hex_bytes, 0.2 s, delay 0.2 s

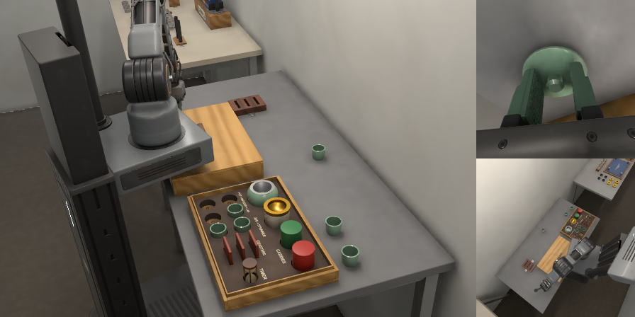R -298 899 1721, 0 100 -1, 100 0 -9, 32. Base. Camera 1725, -4 55 84, 100 7 0

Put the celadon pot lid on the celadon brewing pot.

800800800800800800DB1800800800
